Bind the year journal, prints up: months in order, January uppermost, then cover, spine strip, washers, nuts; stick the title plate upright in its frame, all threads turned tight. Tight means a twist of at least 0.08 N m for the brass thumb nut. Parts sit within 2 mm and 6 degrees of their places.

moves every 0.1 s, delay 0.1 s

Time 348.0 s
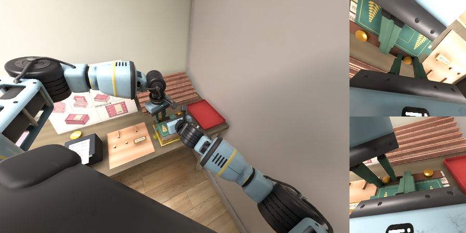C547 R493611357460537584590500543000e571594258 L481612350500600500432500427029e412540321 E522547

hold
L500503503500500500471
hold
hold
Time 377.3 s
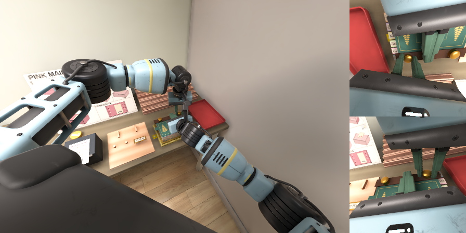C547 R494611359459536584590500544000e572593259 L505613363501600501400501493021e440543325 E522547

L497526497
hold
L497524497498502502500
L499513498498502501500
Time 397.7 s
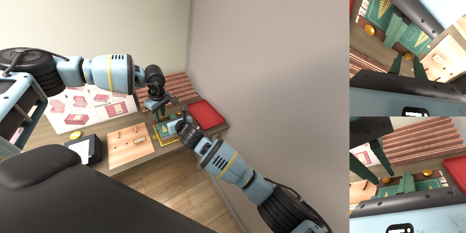C547 R494610356461536585591500542000e571595256 L481607349500600501435501424030e412535320 E522547

R499521500495500497500 L499508500499501500500
R502526500494501497500 L500509501
R503530500493501497500 L500509502
R505533500492501497500 L500508502
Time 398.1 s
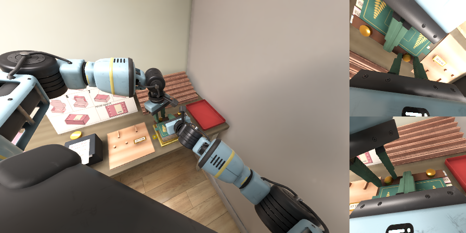C547 R492611357460536584590500543000e570595257 L481611350500600500434500425030e412536321 E522547

R506535500491501496500 L500506502
R507536501
R507536501
hold
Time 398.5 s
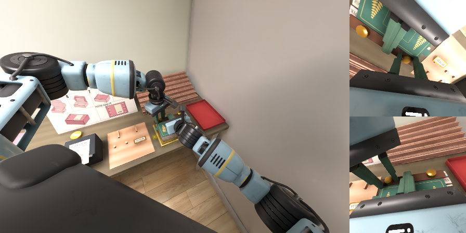C547 R492611357459536584590500544000e569595258 L480612350500600500434500425030e412537321 E522547

hold
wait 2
L500502505
L500502506
hold
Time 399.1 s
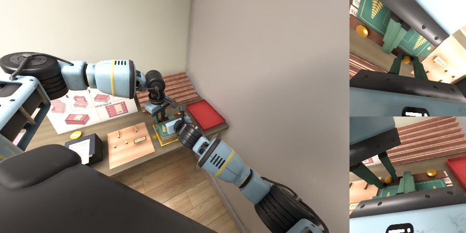C547 R492611357459536584590500544000e569595258 L480612350500600500434500425030e412537321 E522547

hold
hold
L501502503500500500470
L501503503
L500504503
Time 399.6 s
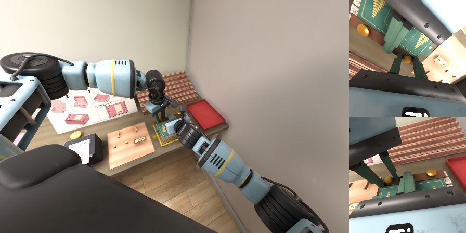C547 R492611357459536584590500544000e569595258 L480612350500600501434501425028e412537321 E522547

L500507503
L499511503499500501500
L498515503
Re500498502 L496521504499500502500
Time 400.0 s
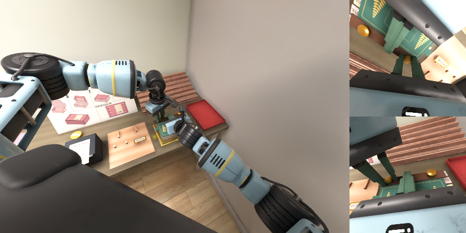C547 R492611357459536584590500544000e569595258 L481612351500600501434500425021e413538322 E522547

L495523504
L495524504499505501500
L495524504499511501500
L495524504499515501500
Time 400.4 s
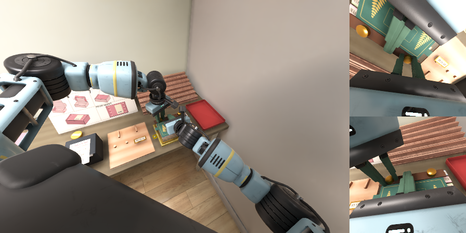C547 R491611358459536584590500544000e570595259 L480613352499600501433500426021e413538322 E522547

L495524504499515502500
L496524504498515502500
L496524504498515501500
L496524503498515501500
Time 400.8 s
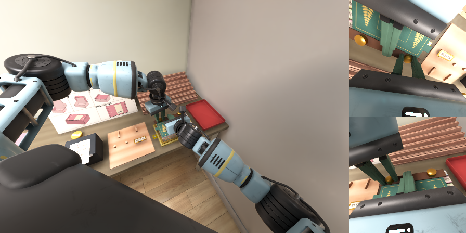C547 R491611357459536584590500544000e570595259 L480613352499600501419500441021e413538322 E522547

L496524503499515501500e502506501
L496524503499515501500e502506501
L496523503499516502500e502508501
L496523503499516502500e503506501
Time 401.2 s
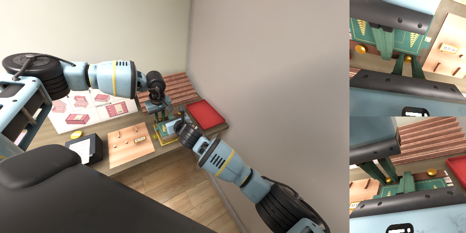C547 R491611357459536584590500544000e570595259 L480613351500600501409500458021e413538322 E522547

L496523504499516502500e503507501
L496523504499517502500
L496523504500517502500
L496523504500517502500
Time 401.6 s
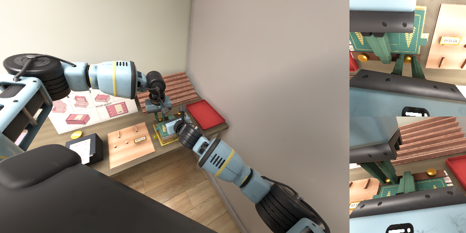C547 R492611358459536584590500544000e570595259 L480613351500600500403500477021e413538322 E522547

L496523503500516502500
L496523503499512502500
hold
hold
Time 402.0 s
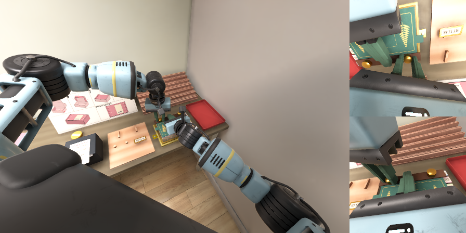C547 R492611357459536584590500544000e570595259 L480613352500600501400500495021e413539322 E522547

L499511502
L501501502499502500510
L501499501499501500508
hold
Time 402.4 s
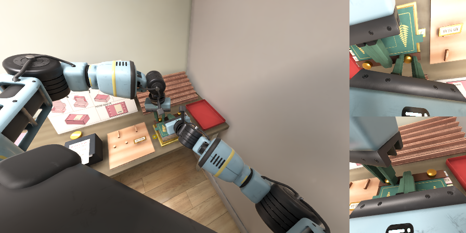C547 R491611357459536584590500544000e570594258 L480613351500600500400500497025e412538321 E522547

hold
L501502503500497500500
L500502504500480500500
L500502503500461500500e501496500
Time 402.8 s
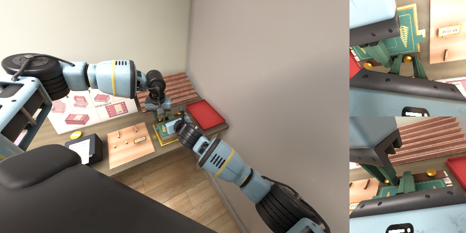C547 R492611357459536584590500544000e570594258 L481612350500600500400500496029e412538321 E522547

L500502502499452500500
L501502502498454499500
L500502503494471496500
L499502504490489491500
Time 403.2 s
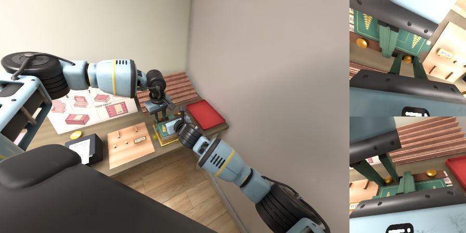C547 R492611357459536584590500544000e570594258 L481612350500600499422500437029e413537321 E522547

L499502503488498489500
L499503502489500490500
L500502503493501493500
hold
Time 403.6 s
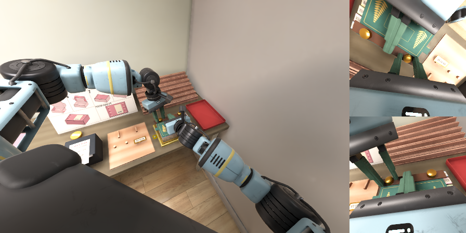C547 R492611357459536584590500544000e570594258 L481612350515598485429500430029e409541320 E522547

hold
L501503502500500501471
hold
hold
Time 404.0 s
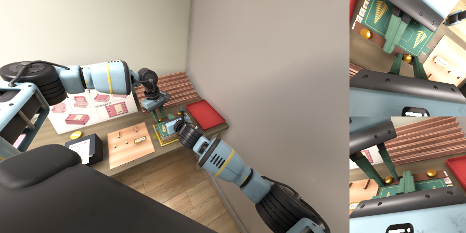C547 R492611357459536584590500544000e570594258 L481612351517597483428500430027e408542320 E522547

hold
L500503503
L500505503
L499507503
L498511503
L497516503499500501500
L496521504
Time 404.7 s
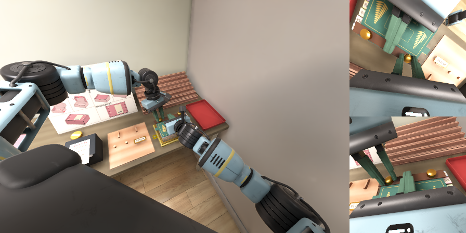C547 R492611357459536584590500544000e570595259 L481612351517597483428500430021e408542320 E522547

L495523504500501502500
L495523504500505502500e505504502
L495523504499510502500
L495523504500514502500
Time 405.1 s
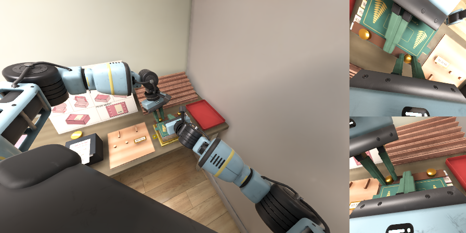C547 R492611358459536584590500544000e570595259 L480613352516597483427500432021e409542321 E522547

L495523504500515502500
L496523503499514502500
L496523503499514502500
L496523503499514501500
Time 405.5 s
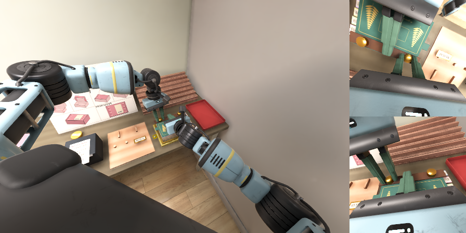C547 R491611357459536584590500544000e570595259 L480613352512597480416500446021e411542322 E522547

L496523502499514501500
L496523502499515502500
L496523502498515502500
L497523501498515502500
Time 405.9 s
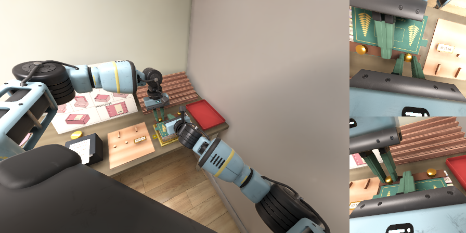C547 R491611357459536584590500544000e570595259 L480613352508597479407500463020e414543322 E522547

L497523501498515502500
L496523500498515502500
L496523500498514502500
L496523499498510503500
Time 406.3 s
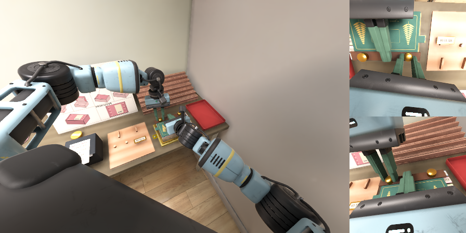C547 R492611357459536584590500544000e570595259 L480613352505597478402501480021e416543323 E522547

hold
hold
L499511498498503502500
L501501497498502501510
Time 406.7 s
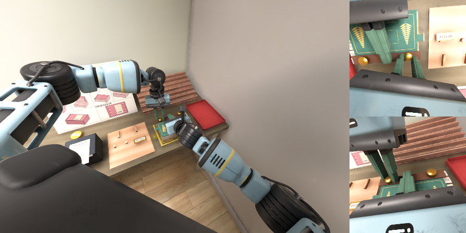C547 R491611357459536584590500544000e570595259 L480613352504597478401501487021e417543323 E522547

L501499497498502501508
L502499498498501500500
L501500502499494500500e500495500
L500502503500486500500
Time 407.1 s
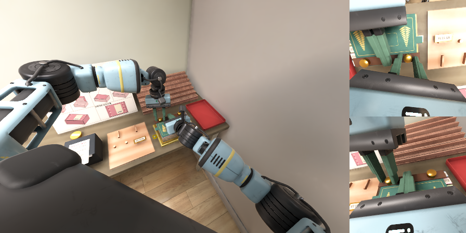C547 R492611357459536584590500544000e570594258 L481611350503597476401500488029e416543323 E522547

L499502503501483500500
L499503502500483501500
L501502502500483500500
L501503503501482500500
